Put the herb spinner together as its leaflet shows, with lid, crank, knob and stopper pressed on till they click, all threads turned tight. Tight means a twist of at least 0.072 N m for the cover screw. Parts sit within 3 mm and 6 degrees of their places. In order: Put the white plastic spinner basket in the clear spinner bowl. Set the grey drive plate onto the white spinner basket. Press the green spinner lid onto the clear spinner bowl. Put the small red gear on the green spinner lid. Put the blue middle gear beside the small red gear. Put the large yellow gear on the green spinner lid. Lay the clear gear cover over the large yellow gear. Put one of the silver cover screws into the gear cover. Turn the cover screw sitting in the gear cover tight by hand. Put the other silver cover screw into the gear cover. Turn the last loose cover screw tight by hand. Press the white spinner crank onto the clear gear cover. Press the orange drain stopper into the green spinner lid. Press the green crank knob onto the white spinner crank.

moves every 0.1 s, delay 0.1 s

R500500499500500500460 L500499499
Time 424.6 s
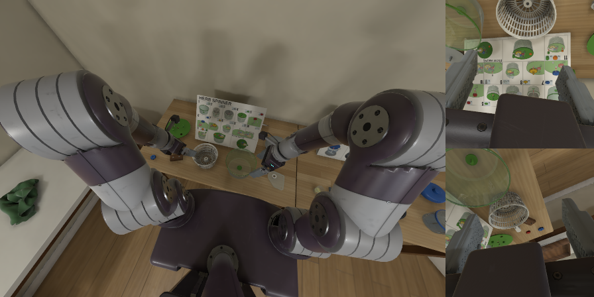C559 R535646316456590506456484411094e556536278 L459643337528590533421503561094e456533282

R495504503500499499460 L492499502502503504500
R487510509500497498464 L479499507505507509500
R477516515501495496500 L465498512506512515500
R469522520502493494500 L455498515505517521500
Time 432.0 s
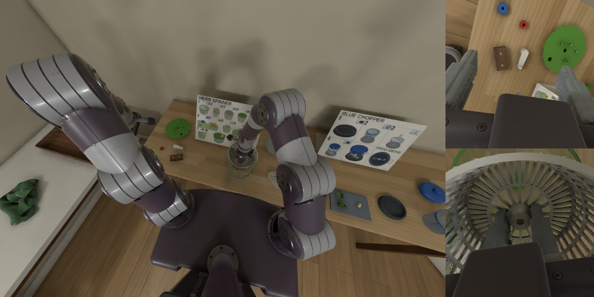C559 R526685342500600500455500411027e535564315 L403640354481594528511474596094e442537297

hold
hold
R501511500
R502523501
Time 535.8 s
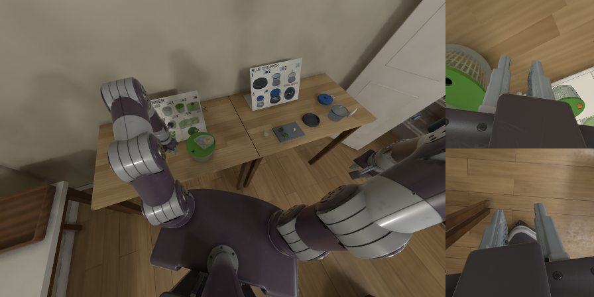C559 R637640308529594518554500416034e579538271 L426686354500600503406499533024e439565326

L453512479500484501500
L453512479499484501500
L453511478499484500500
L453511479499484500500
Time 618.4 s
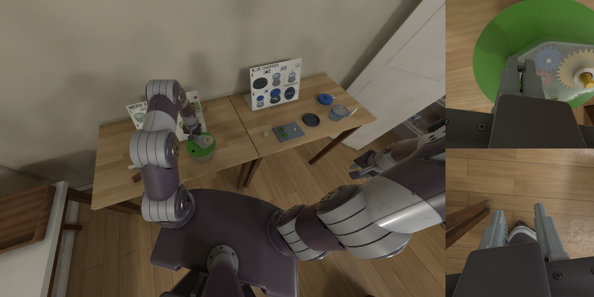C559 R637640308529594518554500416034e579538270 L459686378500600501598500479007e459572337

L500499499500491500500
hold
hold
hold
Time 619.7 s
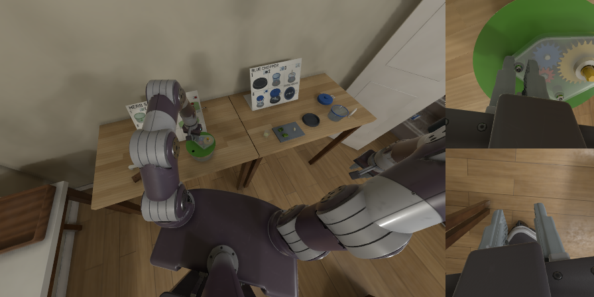C559 R637640308529594518554500416034e579538271 L459686378501600501597500477014e459573337

hold
hold
hold
L500501498500503500500
L500501498500519500500
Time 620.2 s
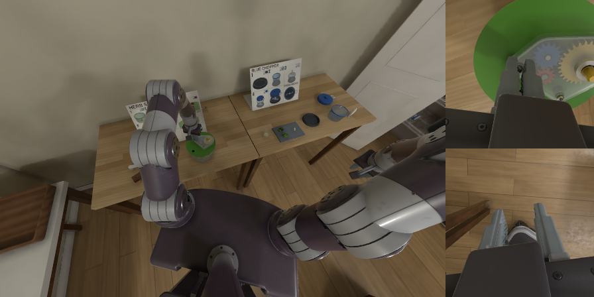C559 R637640308529594518554500416034e579538271 L459686378500600501597500477008e459573337

L500501498500536500500
L500501498500543500500
L500501499500545500500
L500501499500545500500
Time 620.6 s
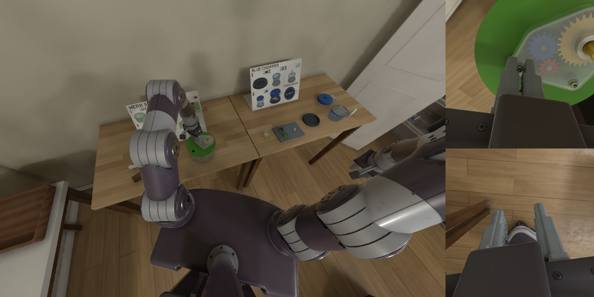C559 R637640308529594518554500416034e579538271 L459686378500600501578500437008e459573337

L500501499500542500500
L500501499500526500500
hold
hold
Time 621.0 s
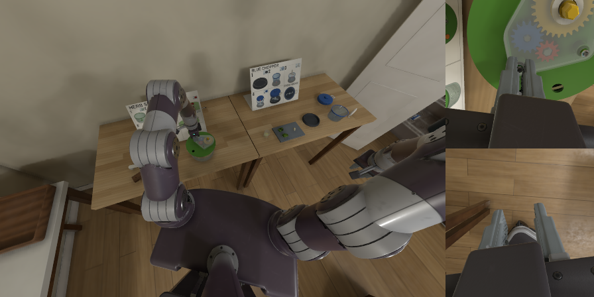C559 R637640308529594518554500416034e579538271 L459686378500600501533501406008e459573337

hold
L500501499500505500500
L500501499500510500500
L499501499500512500500
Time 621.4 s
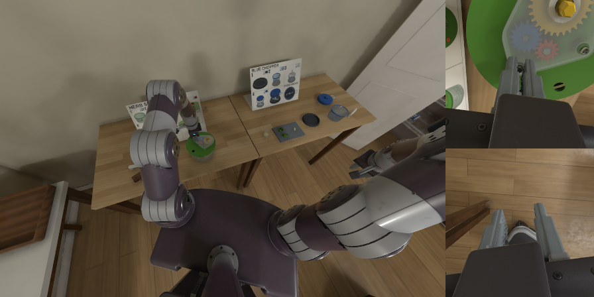C559 R637640308529594518554500416034e579538271 L459686378500600501529501404008e459573337

L499501498500511500500
L499501499500509500500
L499501499500506500500
L499501499500504500500
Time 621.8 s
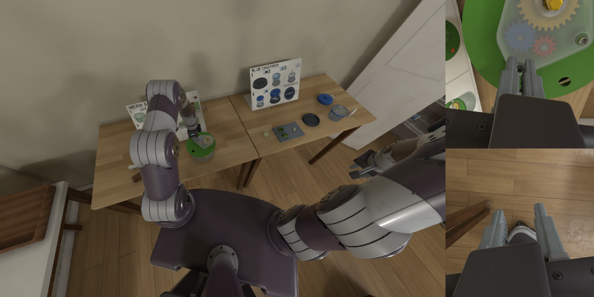C559 R637640308529594518554500416034e579538271 L459686378500600501514501401008e459573337

L499501499500504500500
L499501499500505500500
L499499499500498500500
hold
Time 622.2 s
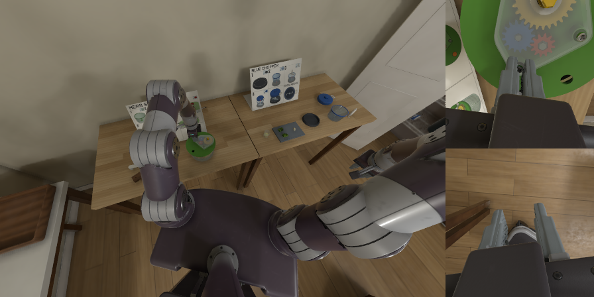C559 R637640308529594518554500416034e579538271 L459686378500600501508501400008e459573337

hold
hold
hold
L499499499500500500510
hold
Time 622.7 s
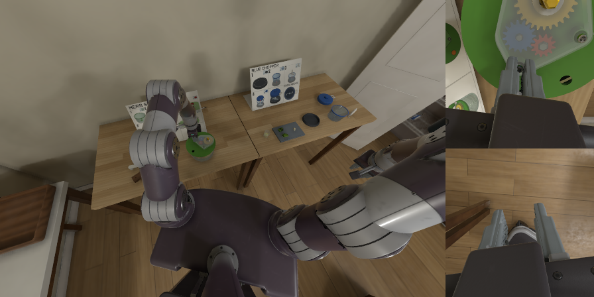C559 R637640308529594518554500416034e579538271 L459686378500600501511501401008e459573337

hold
hold
L499493499
L498482499
L490478496501499500522
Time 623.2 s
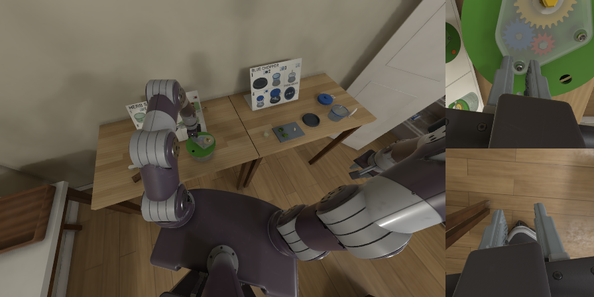C559 R637640308529594518554500416034e579538270 L459685378500600501511501401018e459572336

L478483492502498500500
L465492488502497501500
L454502485502497502500
L449508484503496502500
